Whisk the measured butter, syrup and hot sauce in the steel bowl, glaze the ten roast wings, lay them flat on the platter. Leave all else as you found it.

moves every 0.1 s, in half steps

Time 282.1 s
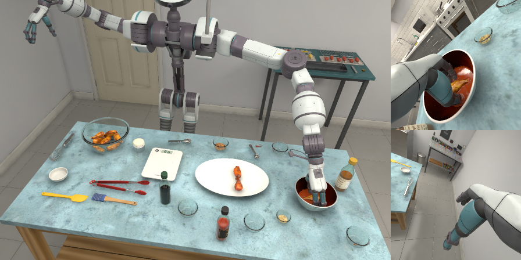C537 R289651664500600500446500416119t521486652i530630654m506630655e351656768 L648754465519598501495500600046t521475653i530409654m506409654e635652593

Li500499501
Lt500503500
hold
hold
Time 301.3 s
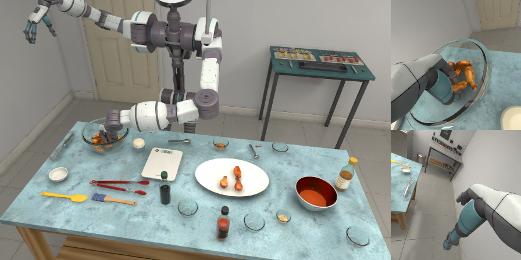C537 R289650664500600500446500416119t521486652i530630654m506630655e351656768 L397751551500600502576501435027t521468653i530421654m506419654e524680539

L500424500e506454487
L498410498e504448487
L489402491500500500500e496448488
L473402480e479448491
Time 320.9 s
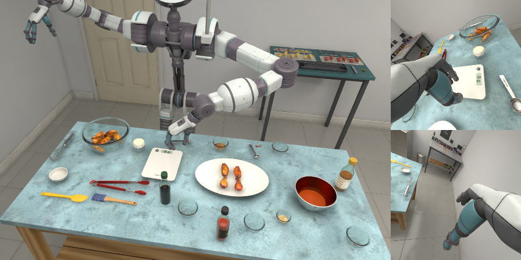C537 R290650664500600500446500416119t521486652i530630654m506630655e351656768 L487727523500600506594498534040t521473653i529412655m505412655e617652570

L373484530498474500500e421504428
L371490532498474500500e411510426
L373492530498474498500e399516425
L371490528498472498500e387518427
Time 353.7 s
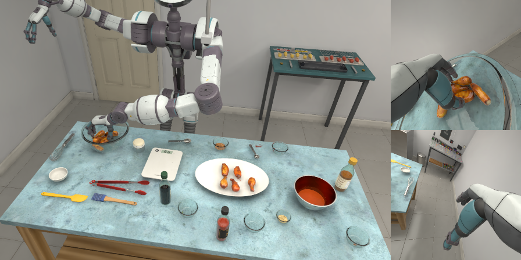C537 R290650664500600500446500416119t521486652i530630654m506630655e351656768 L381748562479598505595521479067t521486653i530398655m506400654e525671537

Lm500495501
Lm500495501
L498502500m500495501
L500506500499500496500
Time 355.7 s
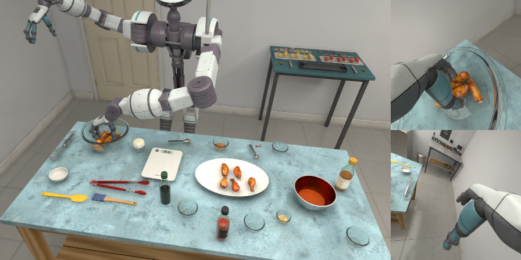C537 R289650664500600500446500416119t521486652i530630654m506630655e351656768 L388751562504600499597496478069t521486653i529397655m505397655e517662536

L524498511498500486500m501502500e492472497
L519494509499500490500i500502499m500501500
L513488506499500494500
L505476505i501502500
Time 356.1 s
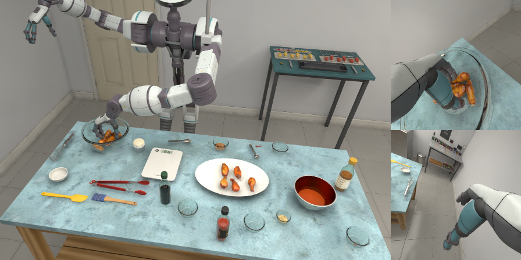C537 R289650664500600500446500416119t521486652i530630654m506630655e351656768 L391749564510600498597490478068t521486653i529399654m506398655e517658535

L500462502500500498500i501500500
L497450496
L496442488500500500500i500499500e506462497
L494438469500500502500e510464497
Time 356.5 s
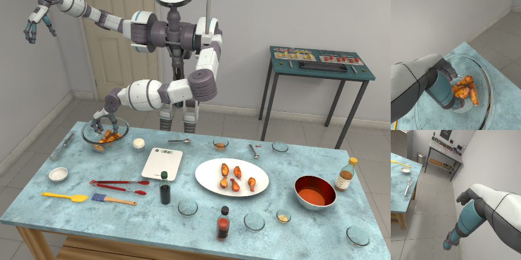C537 R289650664500600500446500416119t521486652i530630654m506630655e351656768 L391739562510599497597490478068t521486653i530398654m506398655e517652535

L488438445501500506500e516476496
L485440423503500506500e516490498
L482440414503500508500e512494498
L483446420
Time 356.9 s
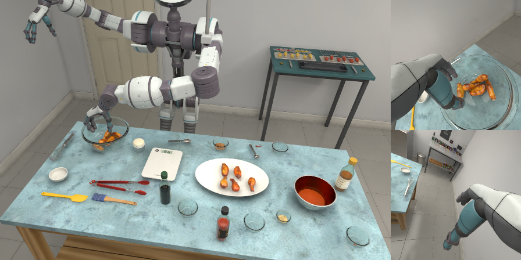C537 R290650664500600500446500416119t521486652i530630654m506630655e351656768 L388726547505600499597495478068t521486653i530398654m505398655e520649534

L487460439501500506500
L490474461
L495486480
hold
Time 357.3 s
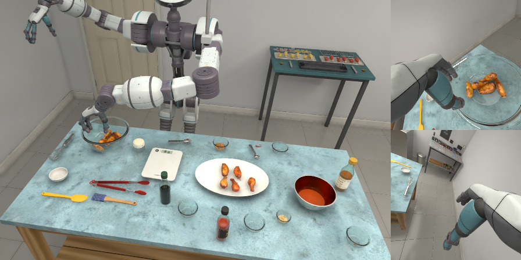C537 R290650664500600500446500416119t521486652i530630654m506630655e351656768 L386721541503600499597497478068t521486653i530398654m505398655e521649534

hold
L487500524500508502500t500498500i500502500m500502500
L473502550500516502500t500495500i500505500m500505500
L458504579502526502500t500495500i500505500m500505500e452514507
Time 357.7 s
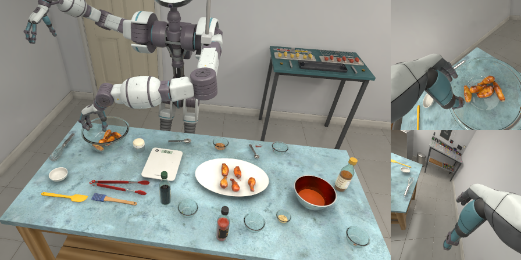C537 R290650664500600500446500416119t521486652i530630654m506630655e351656768 L383722547502600499596498471062t521484653i530401654m506401655e518651535

L450504590500530502500t500495500i500505500m500505500e441514508
L449506594500532502500t500496500i500505500m500505500e437520513
L452506590502530502500t500496500e439524515
L461502570503524504500t500499500i500501500m500501500e449518513
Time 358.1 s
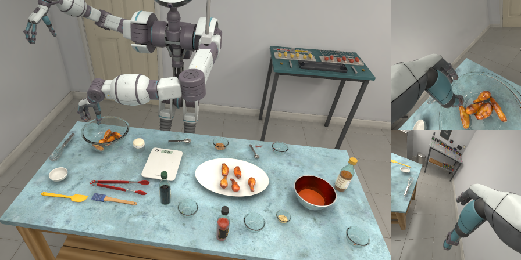C537 R289650664500600500446500416119t521486652i530630654m506630655e351656768 L373722565501600499587499451052t522479653i530406654m506407655e506654537

L473502552502518502500t500496500i500503500m500502500
L488502528500510502500t500499500i500501500m501500500
Lt500498500i500502500m500501500
L500500500t499500500i500499500m500499500
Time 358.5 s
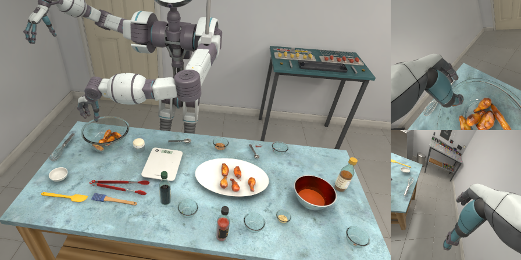C537 R289650664500600500446500416119t521486652i530630654m506630655e351656768 L370723570500600500584500446049t522477653i530408654m506407655e501656538

hold
hold
L514516482500502502500t500499500i500501500m500501500
L531534461499502504500i500501500
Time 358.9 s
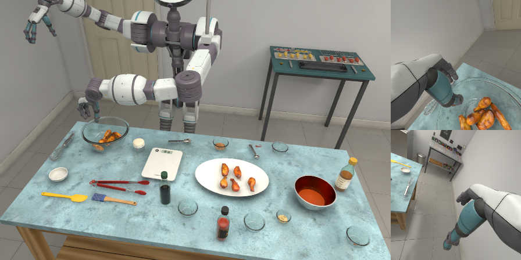C537 R289651664500600500446500416119t521486652i530630654m506630655e351656768 L372725568499600500583501445049t521477653i530408654m506407655e502657538

L547550443499504504500
L550552440499504506500
L547556443499504506500e550538497
L538562452497504505500
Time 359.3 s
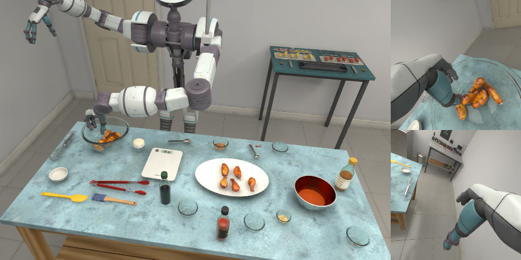C537 R290650664500600500446500416119t521486652i530630654m506630655e351656768 L381736557495600499582504443048t521476653i530408654m506408655e513666537

L520564469
L506570485
L497560496500500500500
L498550498e495526507
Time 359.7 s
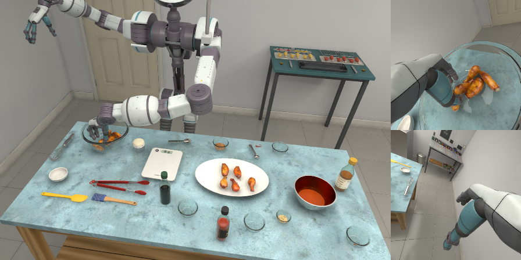C537 R289650664500600500446500416119t521486652i530630654m506630655e351656768 L382748553494600498581503442048t521476653i530408654m506408655e515674539

L498538500e495516505
L500530500
L500516500
hold
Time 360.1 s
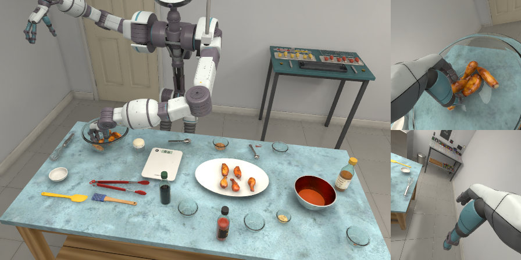C537 R290650664500600500446500416119t521486652i530630654m506630655e351656768 L382753553494600498581503442048t521476653i530408654m506408655e514677539

hold
L498504500
L498510500
L499512506500504500500
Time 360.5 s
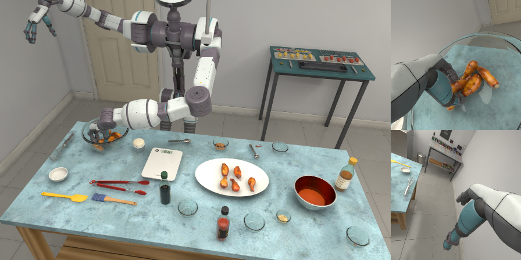C537 R290650664500600500446500416119t521486652i530630654m506630655e351656768 L382754553494600498581503442048t521476653i530408654m506409654e514677540

L499508510500506500500
L499506510500506500500
hold
Lt502499500
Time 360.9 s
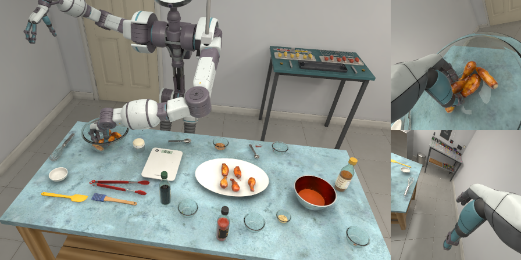C537 R290650664500600500446500416119t521486652i530630654m506630655e351656768 L382755555494600498579503439049t520477653i530408654m506409654e513678540

hold
Lm500498500
Lt502496500i500503500m500503500
Lt502495500i500504500m500505500
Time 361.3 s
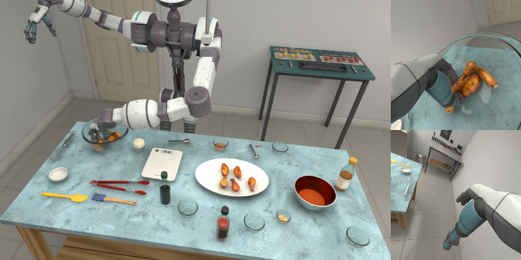C537 R290650664500600500446500416119t521486652i530630654m506630655e351656768 L382755555494600497579503439047t520477653i530410654m506410654e513678540

Li500504500
Lt501495500i500504500m500505500
Lt501495500i500504500m500505500
Lt501495500i500504500m500505500
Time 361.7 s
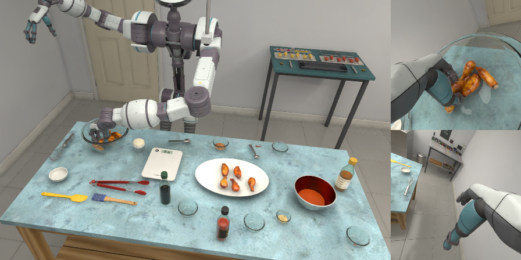C537 R290650664500600500446500416119t521486652i530630654m506630655e351656768 L382755555495600497579503439039t520474653i530414654m506416654e513678540

Lt501495500i500499500m500505500
Lt501494500m500505500
Lt501494500m500505500
Lt501493500m500505500
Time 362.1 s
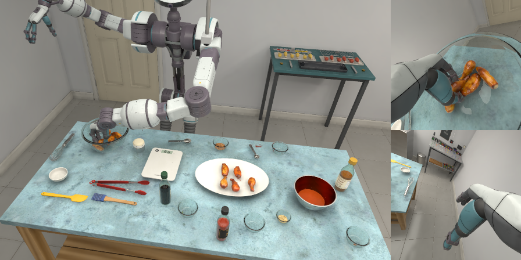C537 R290650664500600500446500416119t521486652i530630654m506630655e351656768 L382755555495600497579503439034t520471654i530413654m506422655e513678540

Lt501493500m500505500
Lt501493500m500505500
Lt501492499m500505500
Lt501495499m500501500
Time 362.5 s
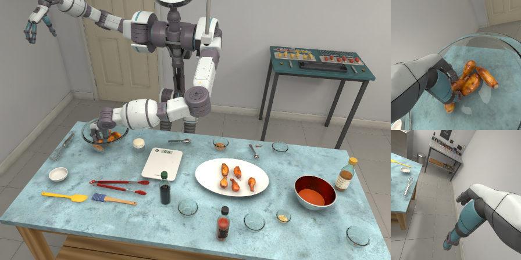C537 R290650664500600500446500416119t521486652i530630654m506630655e351656768 L382755555495600497579503439028t520468654i530412654m506427655e513678540

Lt502494499i500502500m500501499
Lt502491498i500504499m500502498
Lt502488497i500506499m500504498
hold
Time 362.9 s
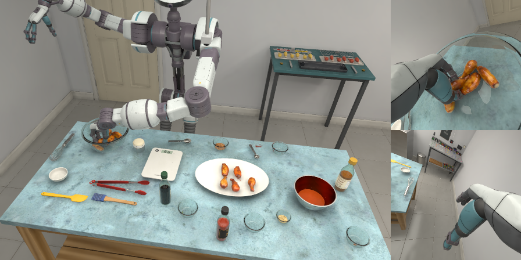C537 R290650664500600500446500416119t521486652i530630654m506630655e351656768 L382755555494600497579503439021t521463652i530416654m506427654e513678540

L500504502m500504499
L500500502t501494499m500505498
L500496502
L500490502
